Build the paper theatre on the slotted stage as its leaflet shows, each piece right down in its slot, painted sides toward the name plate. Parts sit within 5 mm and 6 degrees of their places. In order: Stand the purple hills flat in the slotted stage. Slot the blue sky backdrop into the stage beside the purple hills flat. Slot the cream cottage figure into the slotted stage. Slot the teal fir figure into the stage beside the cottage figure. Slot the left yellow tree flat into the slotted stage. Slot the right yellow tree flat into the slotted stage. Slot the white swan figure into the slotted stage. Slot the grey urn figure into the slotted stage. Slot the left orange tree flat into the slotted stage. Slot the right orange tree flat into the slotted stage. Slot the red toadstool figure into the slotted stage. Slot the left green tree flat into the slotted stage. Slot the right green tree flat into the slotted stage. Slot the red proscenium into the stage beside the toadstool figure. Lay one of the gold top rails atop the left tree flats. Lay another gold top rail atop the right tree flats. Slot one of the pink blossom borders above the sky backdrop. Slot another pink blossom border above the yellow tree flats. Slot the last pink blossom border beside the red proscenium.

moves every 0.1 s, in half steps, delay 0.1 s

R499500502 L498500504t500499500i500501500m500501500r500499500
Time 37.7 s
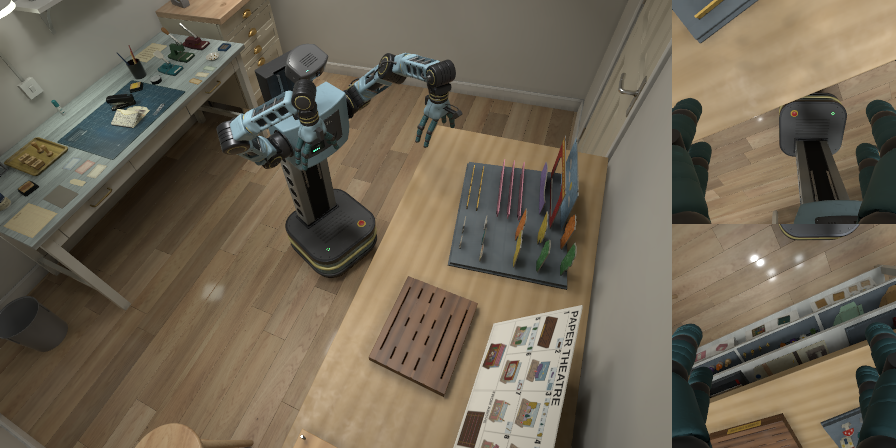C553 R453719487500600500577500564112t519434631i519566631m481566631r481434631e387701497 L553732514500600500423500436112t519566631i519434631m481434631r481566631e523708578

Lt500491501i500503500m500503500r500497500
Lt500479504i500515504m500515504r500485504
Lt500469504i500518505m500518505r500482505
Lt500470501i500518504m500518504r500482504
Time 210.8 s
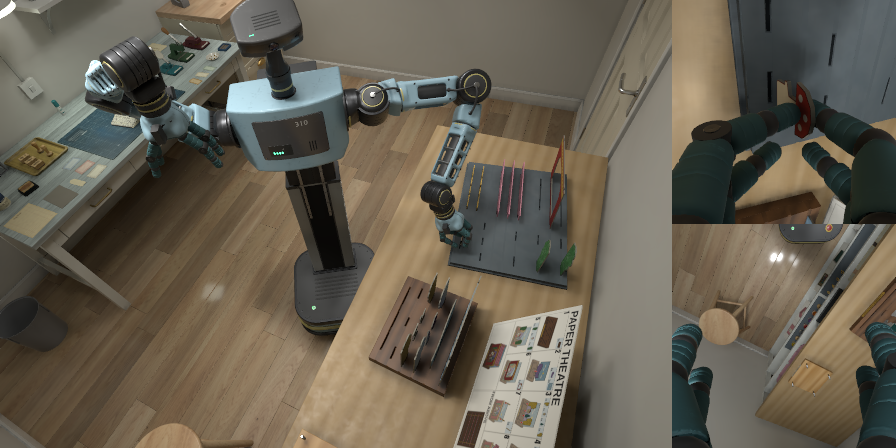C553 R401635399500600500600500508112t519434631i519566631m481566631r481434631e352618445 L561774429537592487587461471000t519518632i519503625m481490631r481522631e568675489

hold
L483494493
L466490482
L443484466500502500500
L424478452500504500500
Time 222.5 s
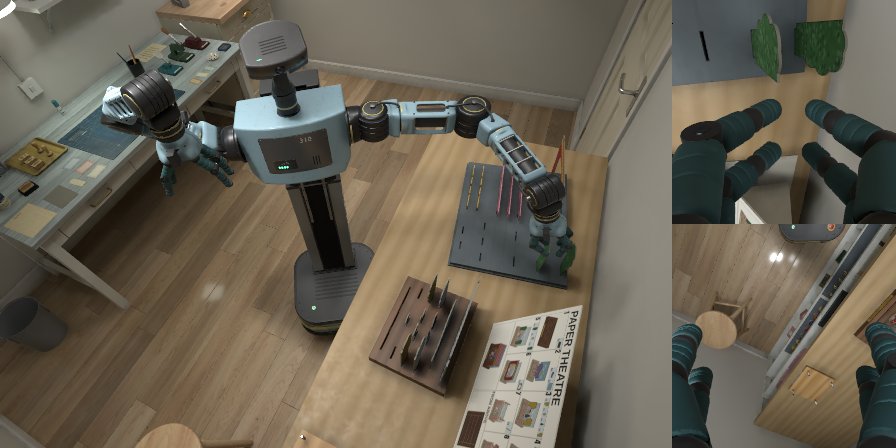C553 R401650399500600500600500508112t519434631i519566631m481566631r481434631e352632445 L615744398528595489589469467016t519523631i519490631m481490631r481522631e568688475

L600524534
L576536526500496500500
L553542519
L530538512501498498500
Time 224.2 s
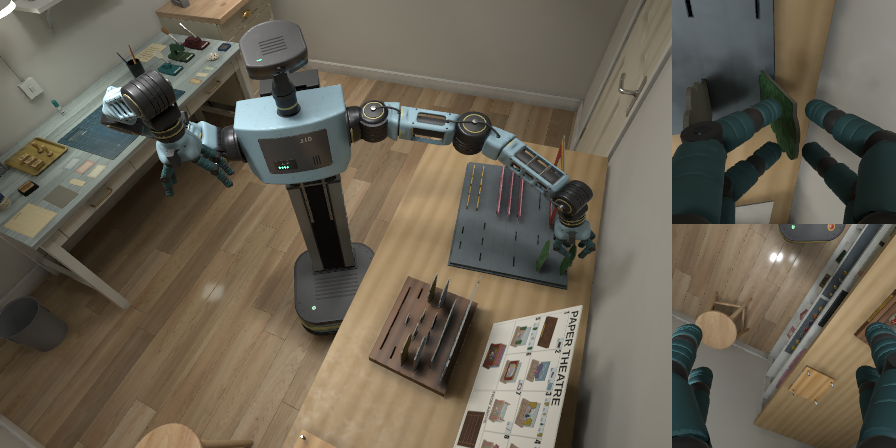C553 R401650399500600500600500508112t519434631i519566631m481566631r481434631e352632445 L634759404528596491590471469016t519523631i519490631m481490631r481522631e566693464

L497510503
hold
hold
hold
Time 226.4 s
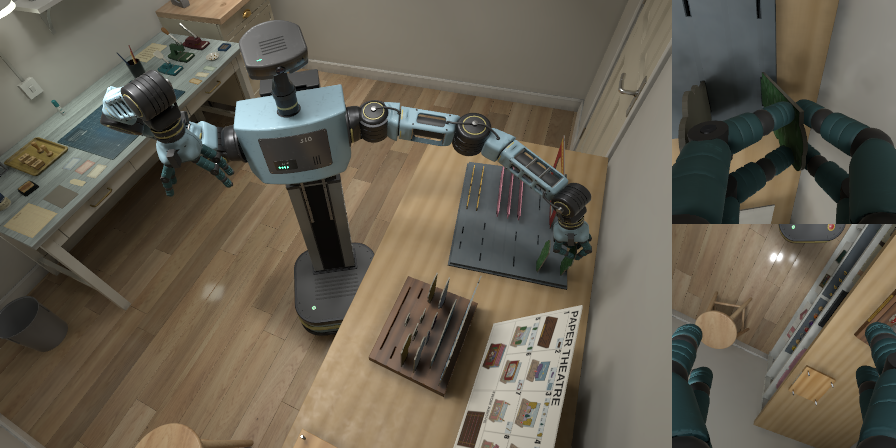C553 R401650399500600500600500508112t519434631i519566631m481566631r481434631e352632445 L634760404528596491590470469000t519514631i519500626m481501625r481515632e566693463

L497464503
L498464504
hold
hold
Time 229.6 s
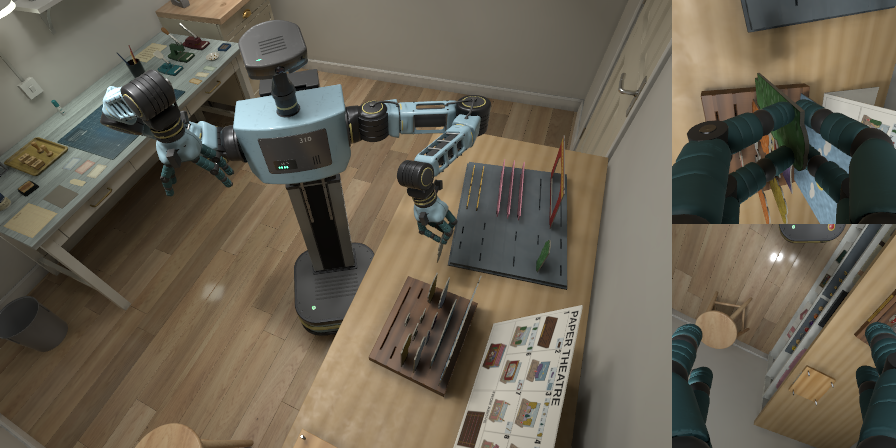C553 R401650399500600500600500508112t519434631i519566631m481566631r481434631e352632445 L537730404532593484583464456000t519514631i519500626m481501625r481515632e568687474

L429580435500506500500e472514398
L450590443e474518420
L468590461498504499500
L482580475
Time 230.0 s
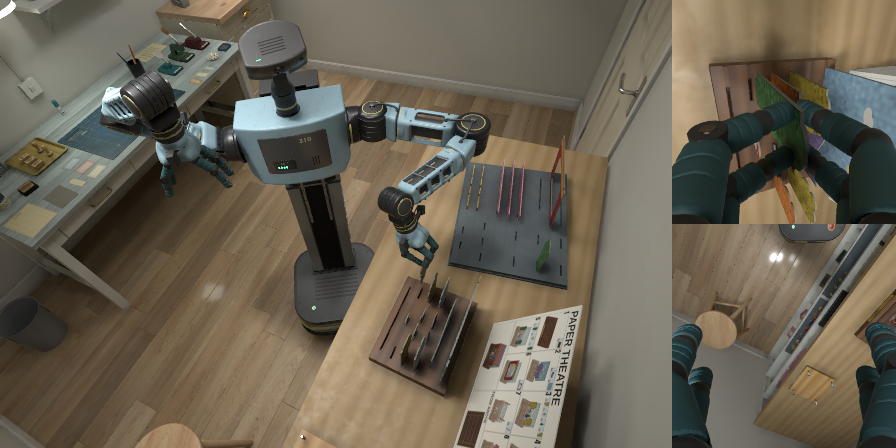C553 R401650399500600500600500508112t519434631i519566631m481566631r481434631e352632445 L526743393532593484581464454000t519514631i519500626m481501625r481515632e564688457

L489562489
L495544496
L498524499499502502500
hold
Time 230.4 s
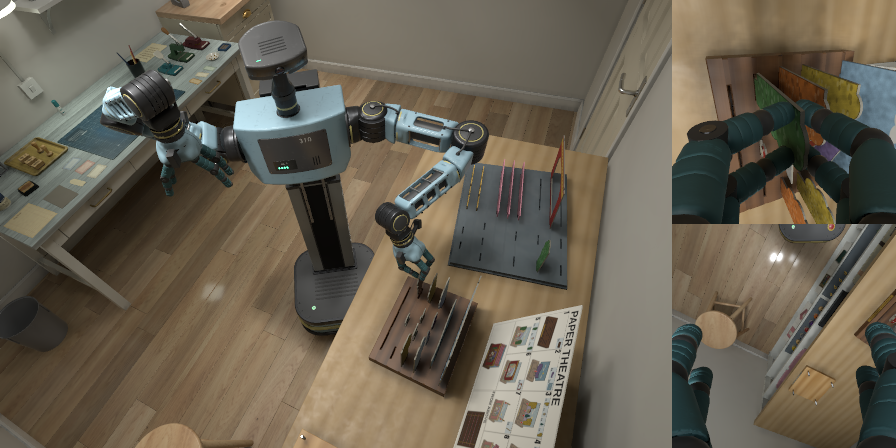C553 R401650399500600500600500508112t519434631i519566631m481566631r481434631e352632445 L524753391532593483581464453000t519514631i519500626m481501625r481515632e562691452

hold
L499500502
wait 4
L501500503
hold
hold
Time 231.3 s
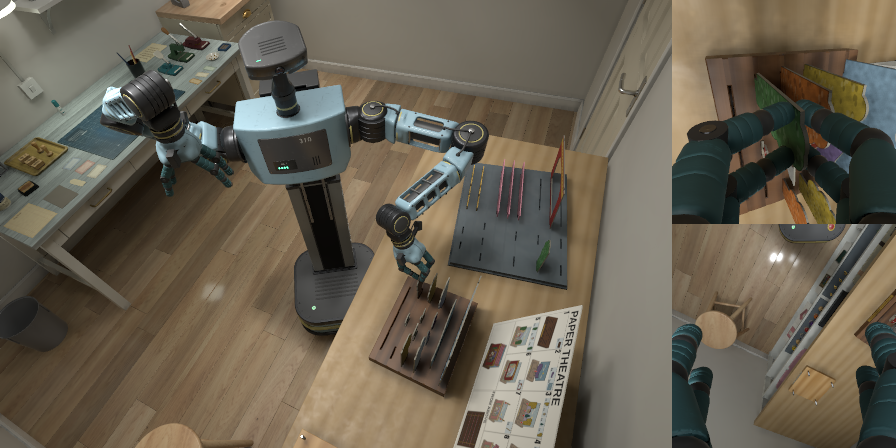C553 R401650399500600500600500508112t519434631i519566631m481566631r481434631e352632445 L524754391531593482581464453000t519514631i519500626m481501625r481515632e562691452

hold
L500502500
L503504499
L503510499
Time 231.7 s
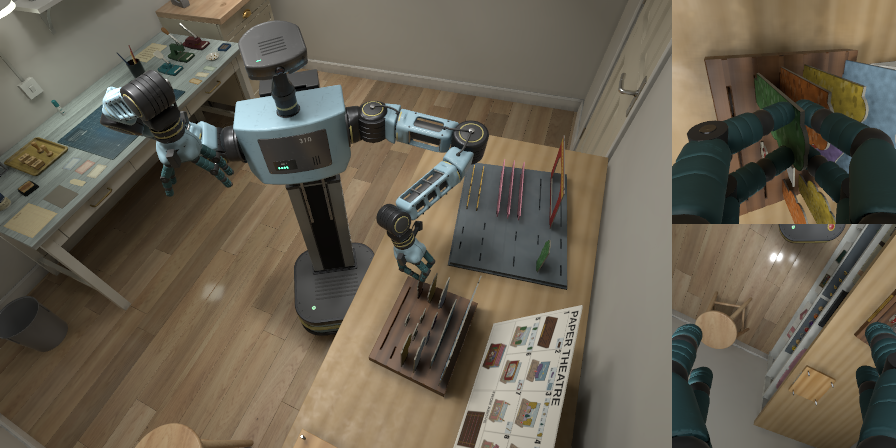C553 R401650399500600500600500508112t519434631i519566631m481566631r481434631e352632445 L524754391531593482581464453000t519514631i519500626m481501625r481515632e562691453

L502514501
L499516502
L498516504498500499500
L497516503499500497500
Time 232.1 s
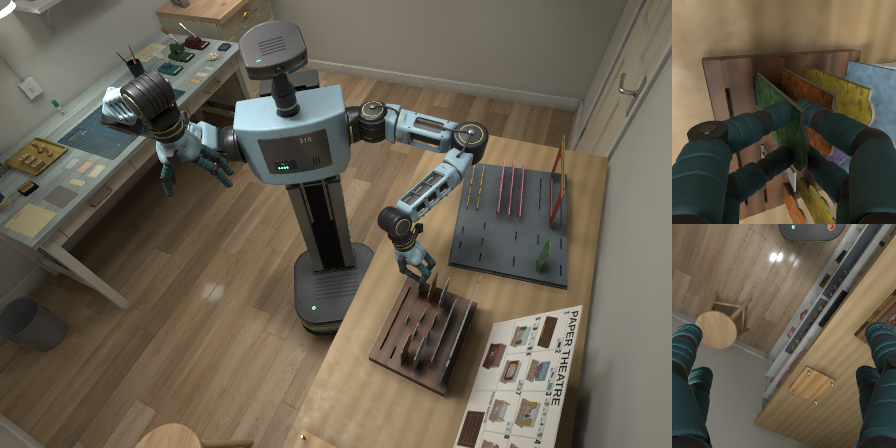C553 R401650399500600500600500508112t519434631i519566631m481566631r481434631e352632445 L525756391531593482581464453000t519514631i519500626m481501625r481515632e562692452

L497516503
L497516503499500497500
L497514503
hold
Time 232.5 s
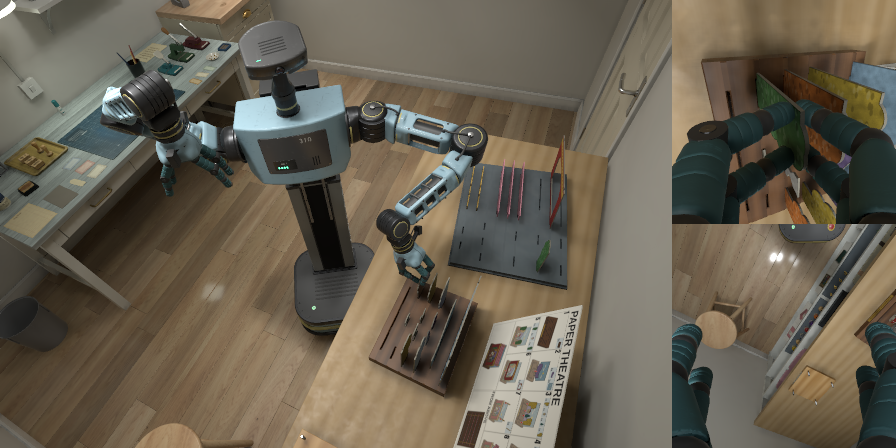C553 R401650399500600500600500508112t519434631i519566631m481566631r481434631e352632445 L524759391532593482580463453000t519514631i519500626m481501625r481515632e562693452

L498504504
hold
hold
hold
Lt500506499i500493503m500493503r500503499
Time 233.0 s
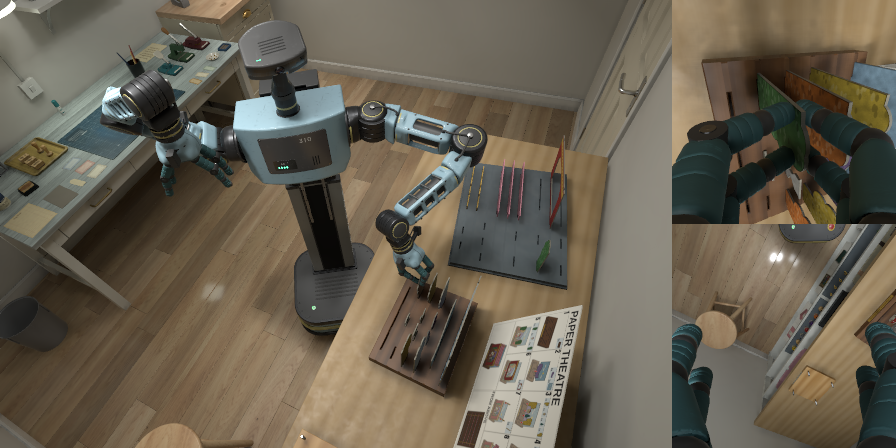C553 R401650399500600500600500508112t519434631i519566631m481566631r481434631e352632445 L524760391533593481580462453000t519514631i519500626m481501625r481515632e562693452

Lt500505499
Lt500505499r500503499
Lt500505501i500494503m500494503r500504500
Lt500503501i500497502m500497502r500504500
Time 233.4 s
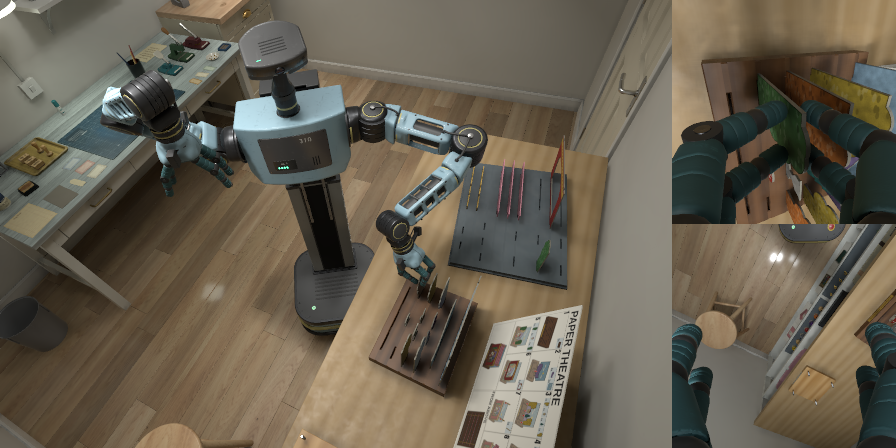C553 R401650399500600500600500508112t519434631i519566631m481566631r481434631e352632445 L524760391533593482580463453009t519519630i519494629m481495627r481518631e562693452

Lt500501501
Li500499501m500499501
Li500499501m500499501
Lm500499501
Lm500499501
Lm500499501
Lm500499501
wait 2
L499486502
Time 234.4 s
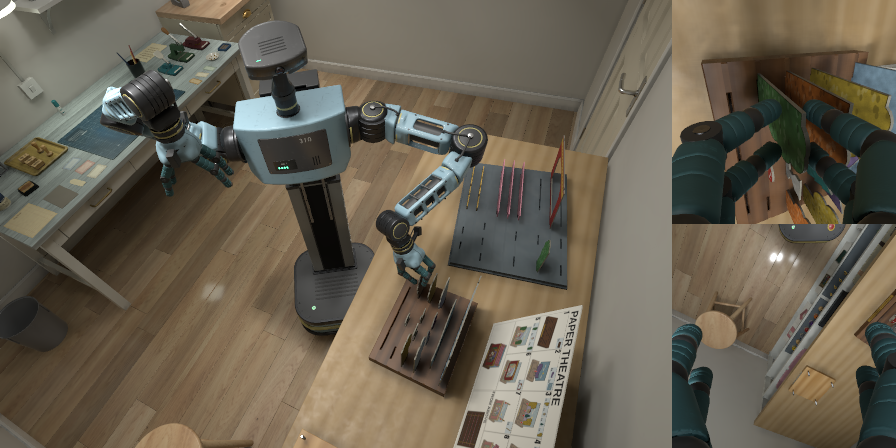C553 R401650399500600500600500508112t519434631i519566631m481566631r481434631e352632445 L524760391532593482580463453014t519521631i519490631m481491631r481521631e562693452

L499472502
L499452502
L505436504
L523424507500498500500
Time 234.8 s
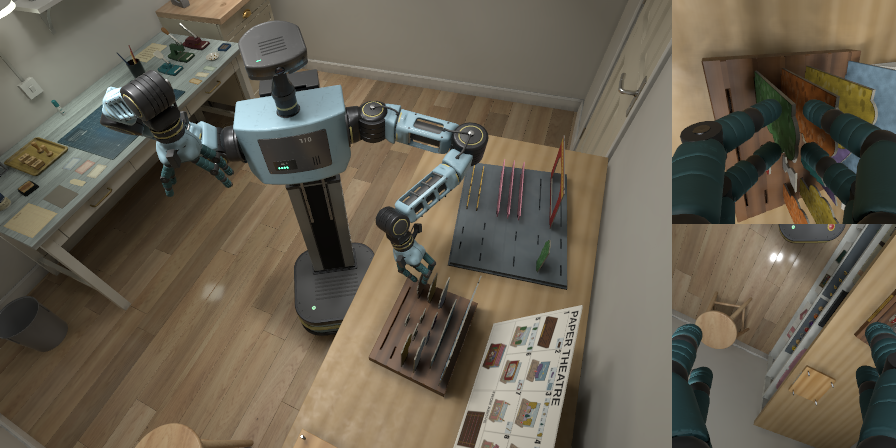C553 R401650399500600500600500508112t519434631i519566631m481566631r481434631e352632445 L524755391532593481580463453014t519521631i519490631m481490631r481521631e562692452

L545420512
L574428519500496500500
L600440525500494500500
L618454528500492500500
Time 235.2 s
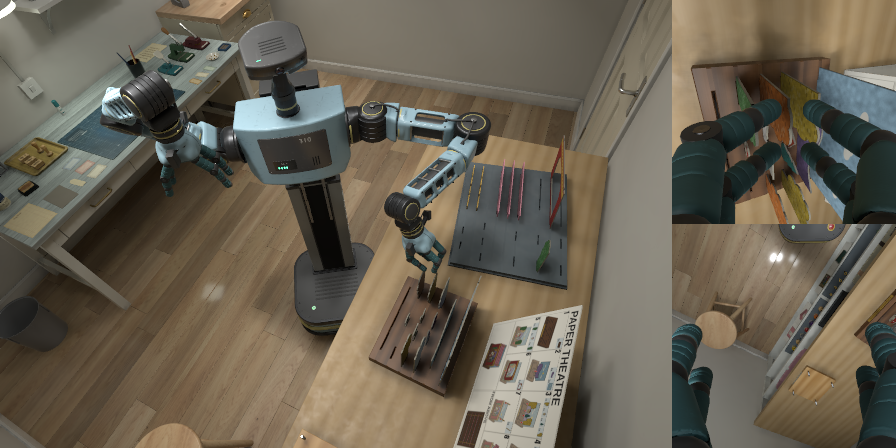C553 R401650399500600500600500508112t519434631i519566631m481566631r481434631e352632445 L532743393532593482581463454014t519521631i519490631m481490631r481521631e565689458

L629466528500492500500
L631476529501492498500
L633484528501490498500
L633490528501490498500
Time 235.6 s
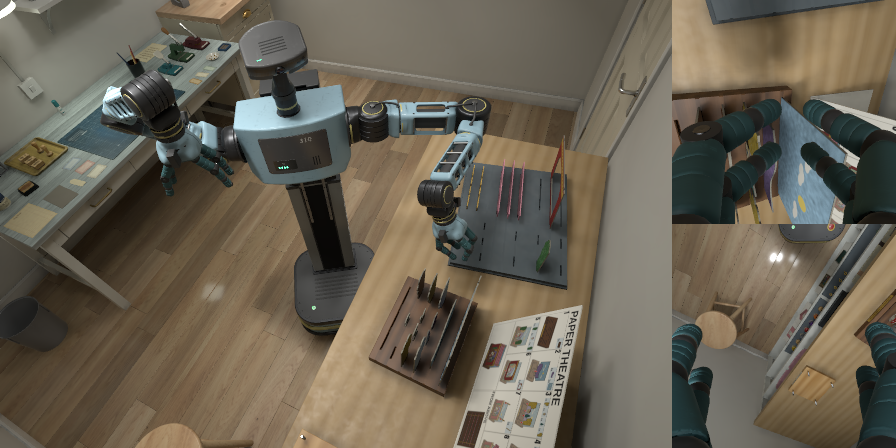C553 R401650399500600500600500508112t519434631i519566631m481566631r481434631e352632445 L553738397532593483583464458014t519521631i519490631m481490631r481521631e568688474

L635496529500490500500
L635500529500490500500
L633506528501490498500
L633510528499490497500
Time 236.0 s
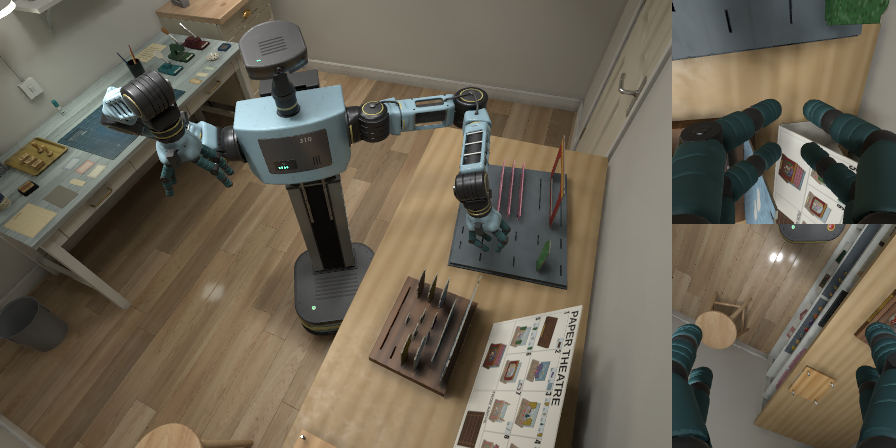C553 R401650399500600500600500508112t519434631i519566631m481566631r481434631e352632445 L576737401532593486585464462014t519521631i519490631m481490631r481521631e569688484

L631514527499490497500e499506519
L631520527499492497500
L629526527500492500500
L619534525
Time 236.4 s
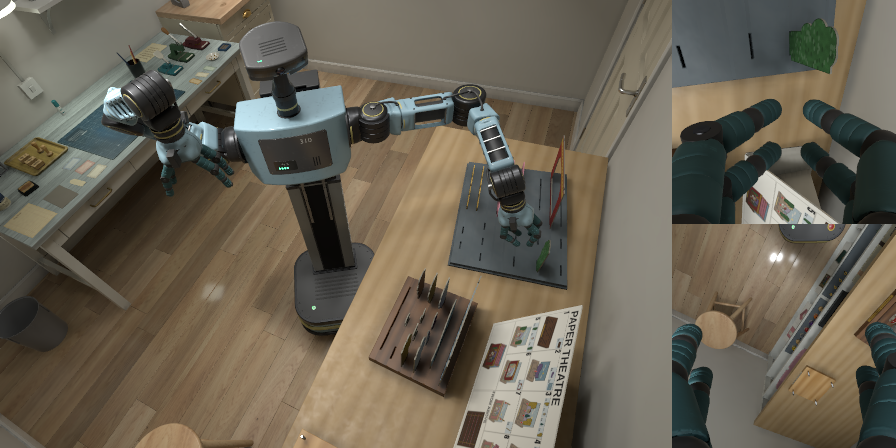C553 R401650399500600500600500508112t519434631i519566631m481566631r481434631e352633445 L598740405533593487587465467014t519521631i519490631m481490631r481521631e568688488

L605542523499494497500
L579548517
L555550514499496497500
L529544508
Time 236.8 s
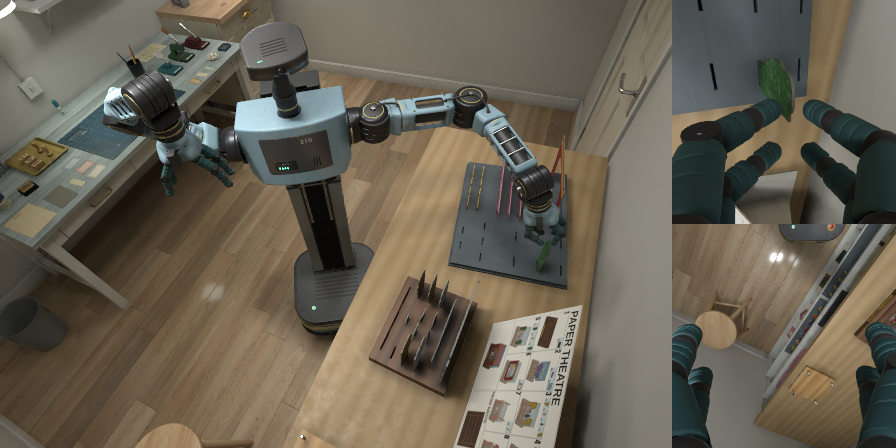C553 R401650399500600500600500508112t519434631i519566631m481566631r481434631e352633445 L615747409533594488588465469014t519521631i519490631m481490631r481521631e568688487

L514534503
L504520502
hold
L497502501
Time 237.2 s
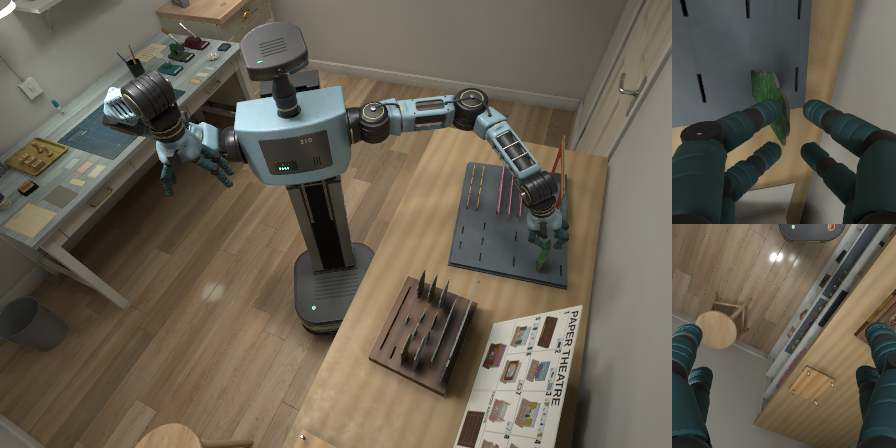C553 R401650399500600500600500508112t519434631i519566631m481566631r481434631e352633445 L618753409533594488589465470014t519521631i519490631m481490631r481521631e569689485

hold
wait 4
L495498502
hold
hold
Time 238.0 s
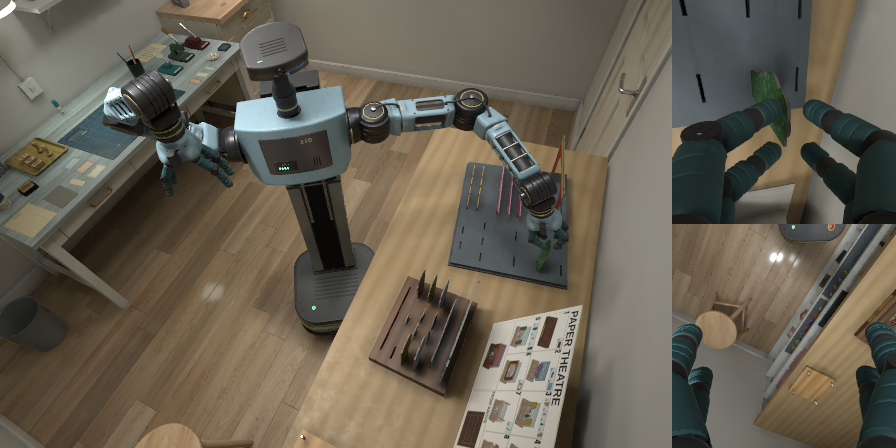C553 R401650399500600500600500508112t519434631i519566631m481566631r481434631e352633445 L618753409534593488588464470014t519521631i519490631m481490631r481521631e569689485

hold
L502498501
L504502500
L504508500
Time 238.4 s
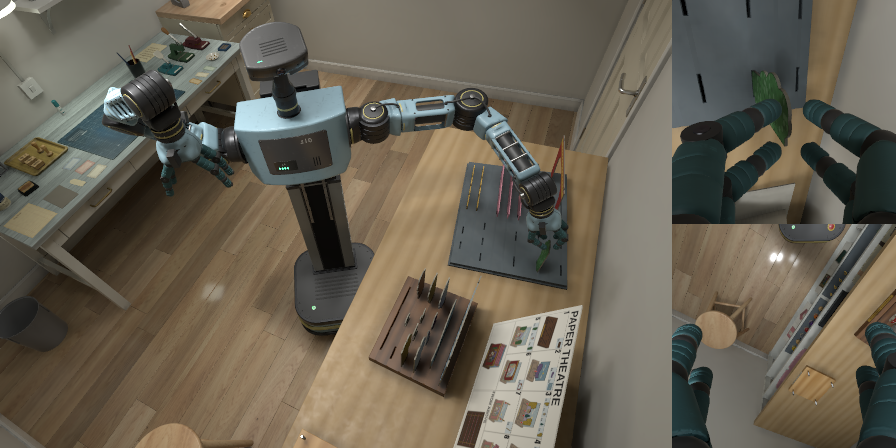C553 R401650399500600500600500508112t519434631i519566631m481566631r481434631e352633445 L618753409534593488588464470014t519521631i519490631m481490631r481521631e569689485

L502516501
L499524502
L497528503
L497530503
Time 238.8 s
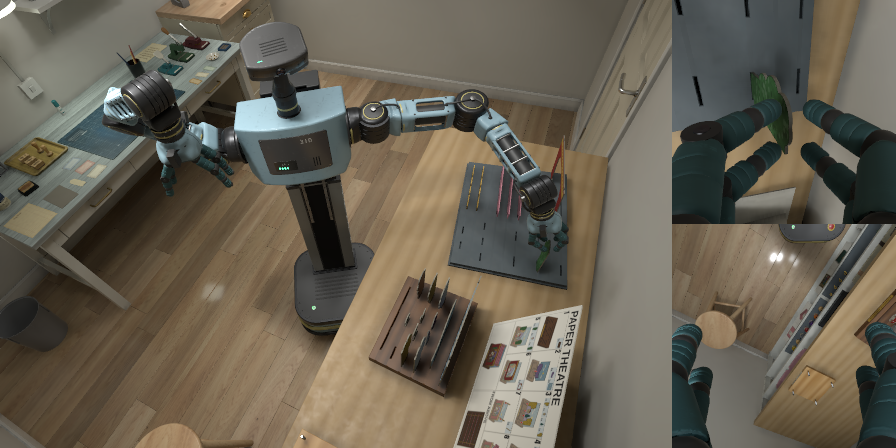C553 R401650399500600500600500508112t519434631i519566631m481566631r481434631e352633445 L618756409534593488588464470014t519521631i519490631m481490631r481521631e569689484

L497528501
hold
L499510502
L498502504
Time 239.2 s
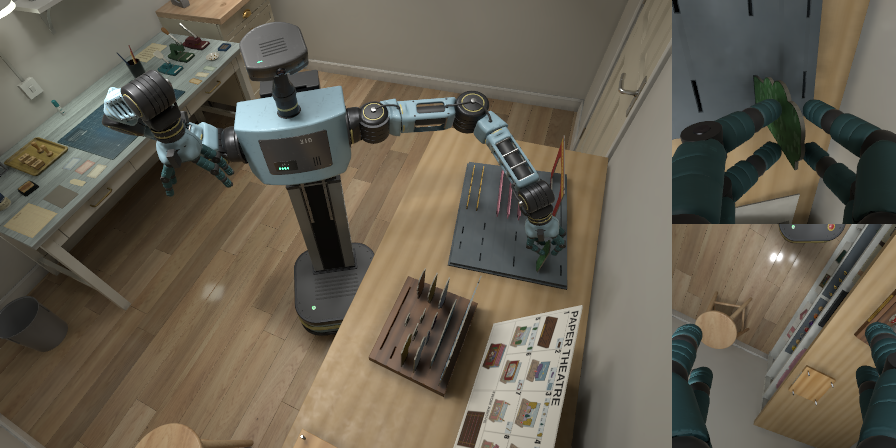C553 R401650399500600500600500508112t519434631i519566631m481566631r481434631e352633445 L618761409534593488588464470014t519521631i519490631m481490631r481521631e569690483

hold
hold
hold
Lt500494500i500507497m500507497r500497501
L497498501
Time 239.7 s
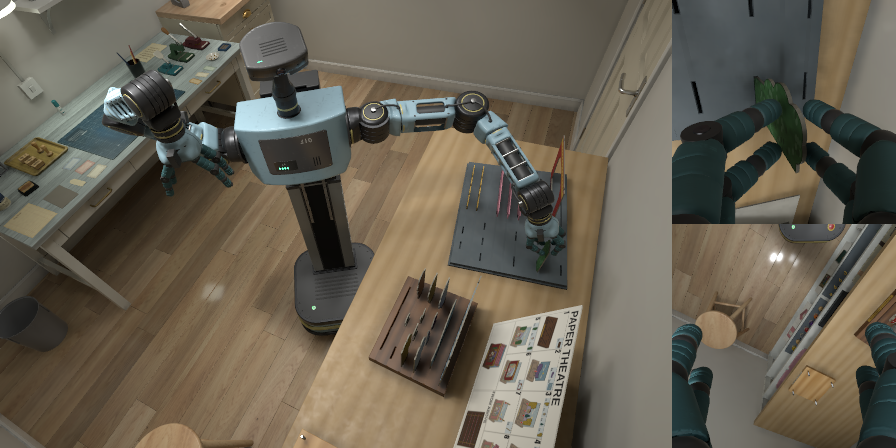C553 R401650399500600500600500508112t519434631i519566631m481566631r481434631e352633445 L618761409534593488588464470014t519521631i519491631m481491631r481521631e569690483

Lt500494500i500507497m500507497r500497501
Li500505497m500506497r500496500
Li500504497r500495499
Lt500498500i500505497m500504497
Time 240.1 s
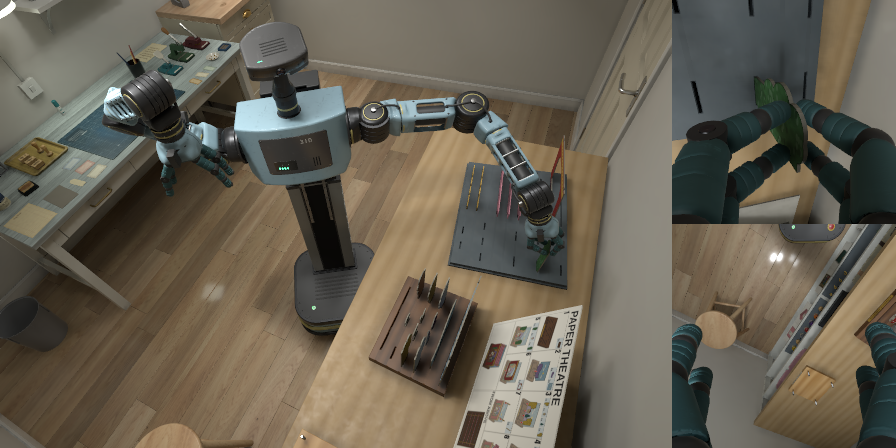C553 R401650399500600500600500508112t519434631i519566631m481566631r481434631e352633445 L618761409534593488588464470001t519515631i519497628m481498628r481517632e569690483

Lt500497500i500507497m500505497
Lt500496500i500506497m500506497r500497500
Lt500495499r500495499
Lt500494498
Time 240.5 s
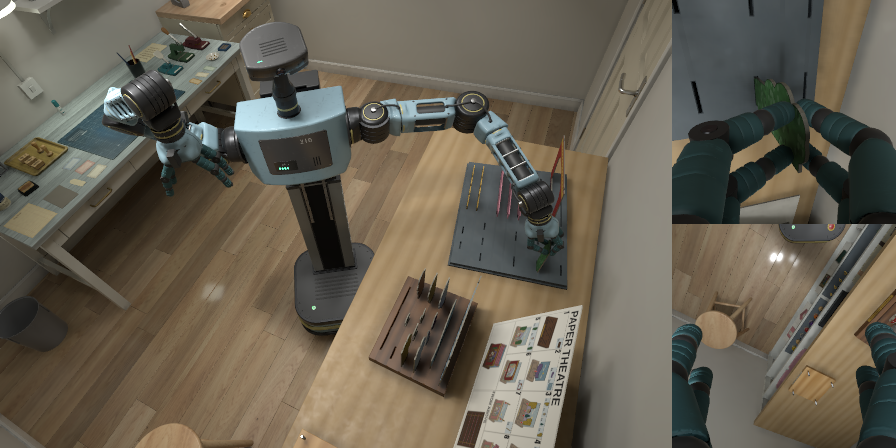C553 R401650399500600500600500508112t519434631i519566631m481566631r481434631e352633445 L618761409534593488588464470000t519514632i519500627m481500626r481515632e569690483

Lt500494497i500505497m500504498r500494499
Lt500495497r500494498
hold
L497498501501498498500
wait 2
L498496504500500500500
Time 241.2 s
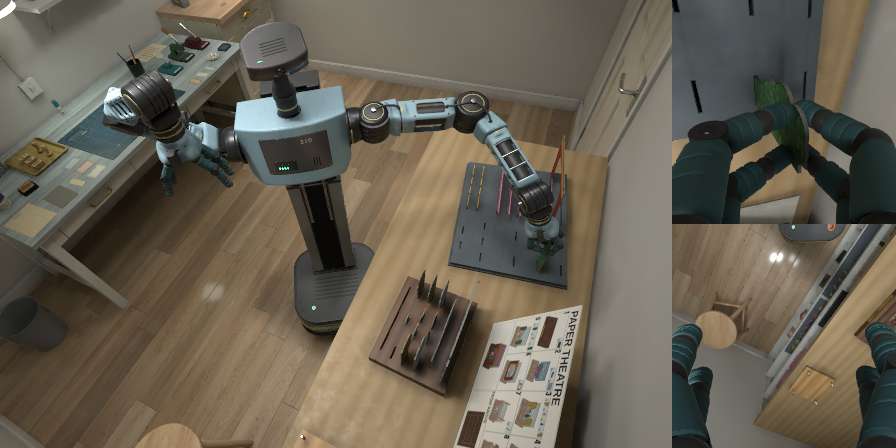C553 R401650399500600500600500508112t519434631i519566631m481566631r481434631e352633445 L618761409534593489588464470000t519514631i519500627m481500626r481514631e569690483

hold
hold
hold
L497490501
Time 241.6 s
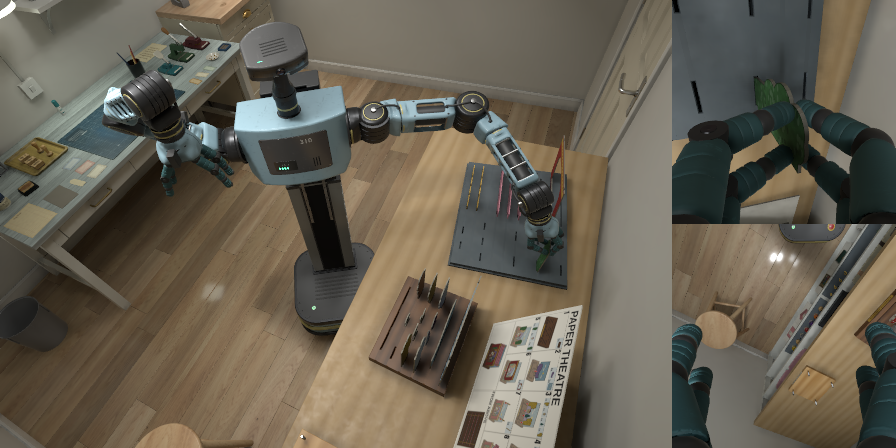C553 R401650399500600500600500508112t519434631i519566631m481566631r481434631e352633445 L618761409534593488588464470000t519514631i519500627m481500626r481514631e569690483

L497484501
L497474501
L497468501
L497464501
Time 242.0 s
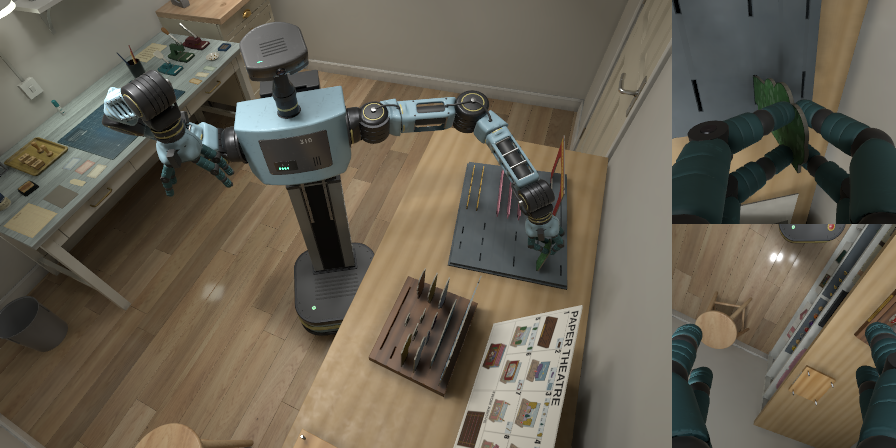C553 R401650399500600500600500508112t519434631i519566631m481566631r481434631e352633445 L618759409534593489588464470000t519514631i519500627m481500626r481515631e569690483

L497464503
hold
L497486501
hold
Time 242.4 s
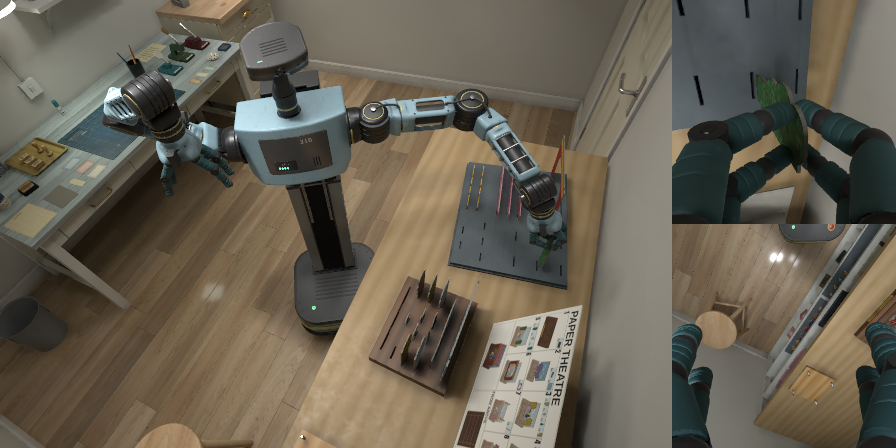C553 R401650399500600500600500508112t519434631i519566631m481566631r481434631e352633445 L618754409534593489588464470000t519514631i519500627m481500626r481515631e569689484

hold
hold
L483488500
L467478495
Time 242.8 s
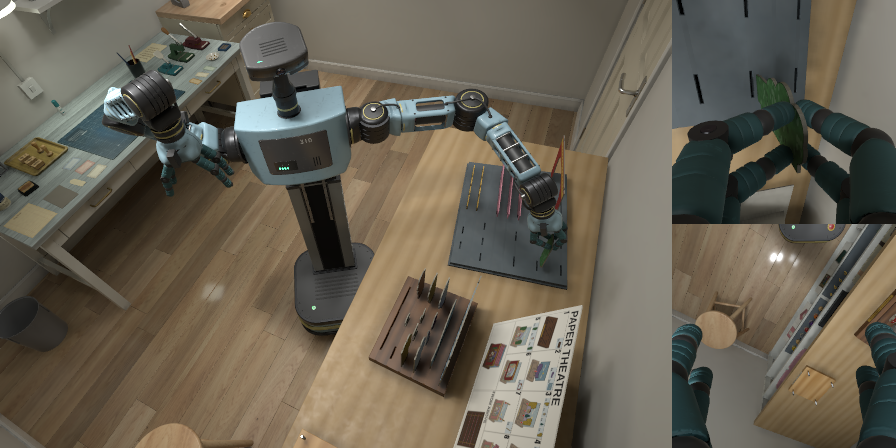C553 R401650399500600500600500508112t519434631i519566631m481566631r481434631e352633445 L618754409534593489588464470000t519514631i519500627m481500626r481515631e569689484

L446464489500502500500
L427454483
L408444478500502500500
L390436473500504500500
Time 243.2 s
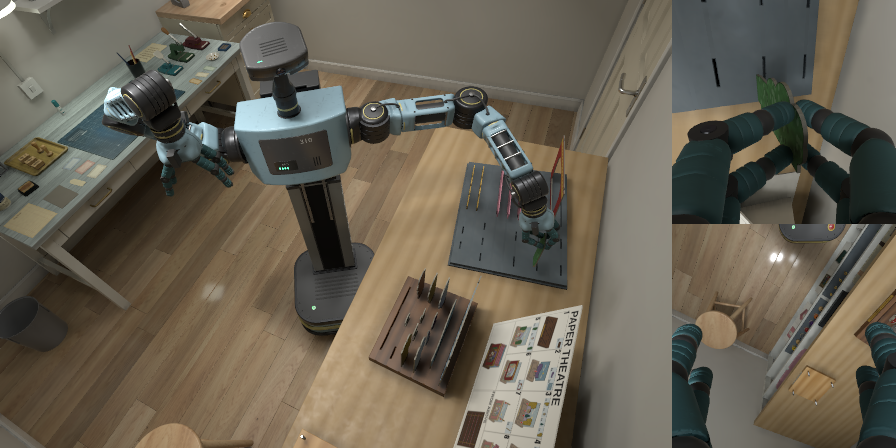C553 R401650399500600500600500508112t519434631i519566631m481566631r481434631e352633445 L609748407534593488588464470000t519514631i519500627m481500626r481515631e569688486

L380432471
L376430469502506501500
L375430469
L373432468501506503500
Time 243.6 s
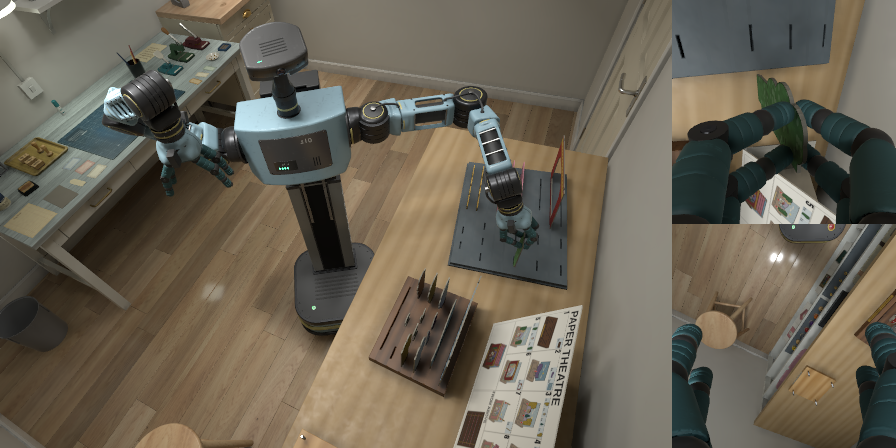C553 R401650399500600500600500508112t519434631i519566631m481566631r481434631e353633445 L591737402534593487587463467000t519514631i519500627m481500626r481515631e569688486

L371436467499506502500e501494451
L370438464500506500500e497490438
Re494494500 L368440464500506500500e495482427
L367444461502506501500e489482416
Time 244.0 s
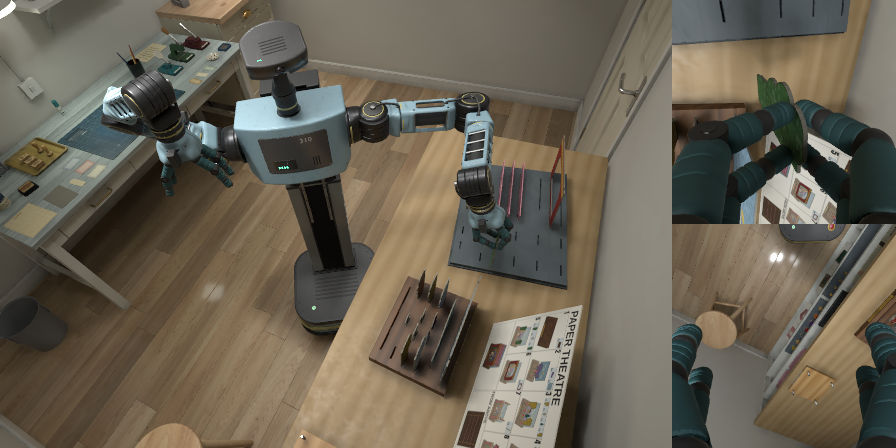C553 R401650399500600500600500508112t519434631i519566631m481566631r481434631e352632445 L570727396534593486586463465000t519514631i519500627m481500626r481515631e569687479

L368450457502508501500e484480407
L368456453e476474400
L366466448500508500500e467474394
L367478444
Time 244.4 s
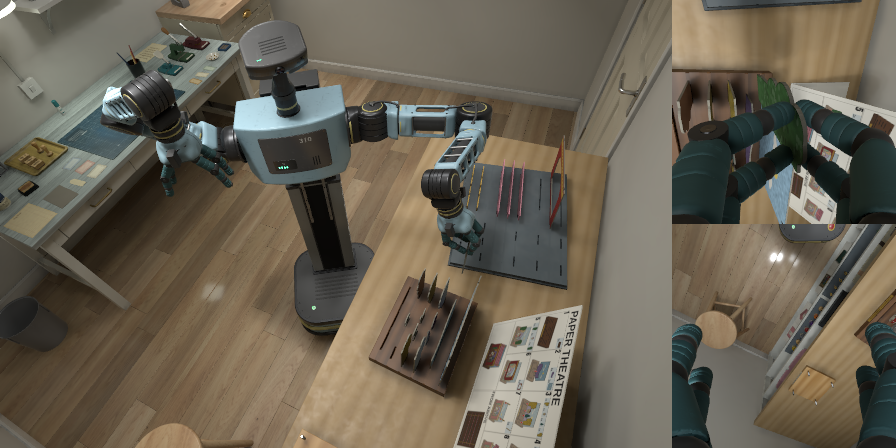C553 R401650399500600500600500508112t519434631i519566631m481566631r481434631e352632445 L549719388533593486585464462000t519514631i519500627m481500626r481515631e567684465

L368494438499508502500
L373508429499508502500
L382526424499508502500
L390542419
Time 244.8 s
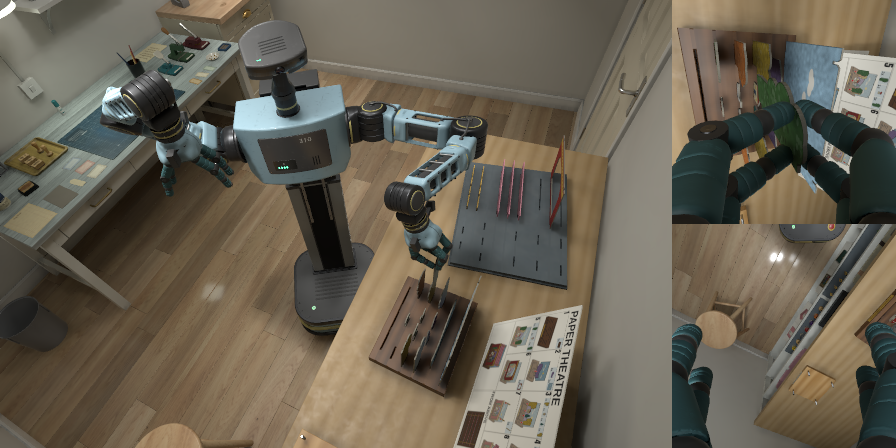C553 R401650399500600500600500508112t519434631i519566631m481566631r481434631e352632445 L528719377533593485583464458000t519514631i519500627m481500626r481515631e559681447

L400558416499506502500
L410570414497506501500
L419580413497506501500
L427588414497506501500
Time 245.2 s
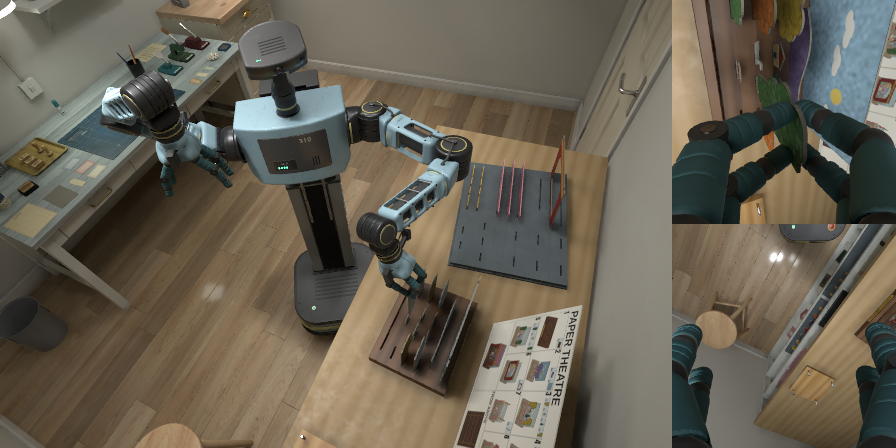C553 R401650399500600500600500508112t519434631i519566631m481566631r481434631e352632445 L512728363532593484582464456000t519514631i519500627m481500626r481515631e546683431

L437592421498506499500
L447592429
L461584443496504500500
L473576459496504500500
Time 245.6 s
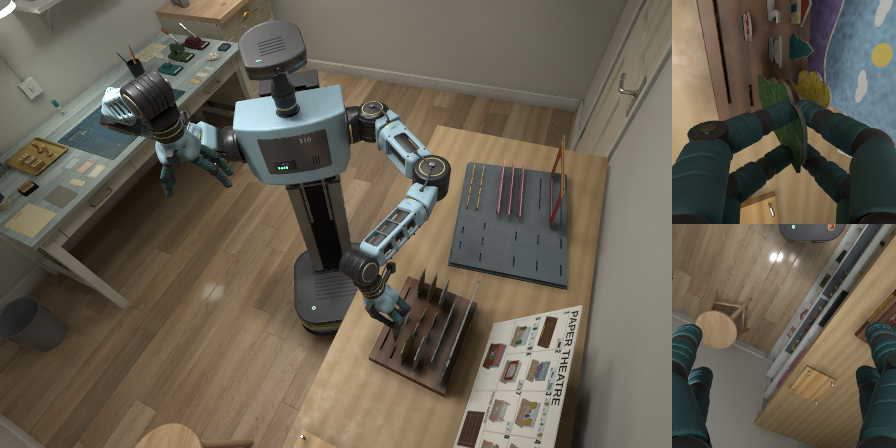C553 R400650399500600500600500508112t519434631i519566631m481566631r481434631e352632445 L501743350532593484581465454000t519514631i519500627m481500626r481515631e532688421

L486558477
L494542489
L500524496
hold
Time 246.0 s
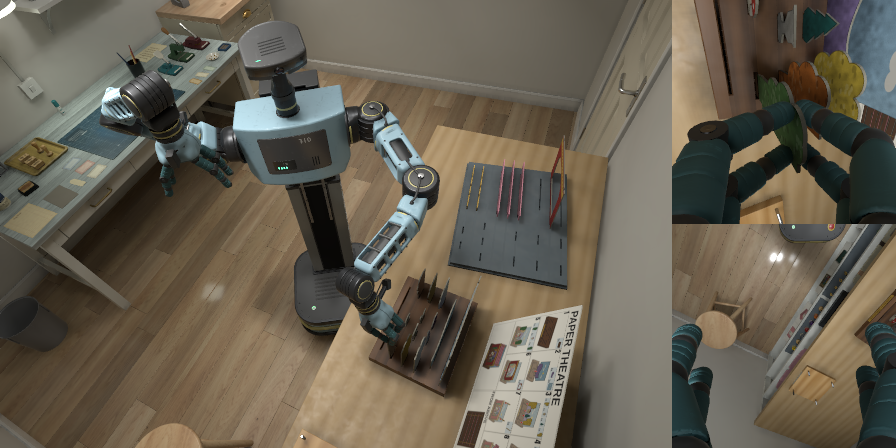C553 R400650399500600500600500508112t519434631i519566631m481566631r481434631e352632445 L499752346532593483581464453000t519514631i519500627m481500626r481515631e526693418

hold
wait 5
L503500503
hold
hold
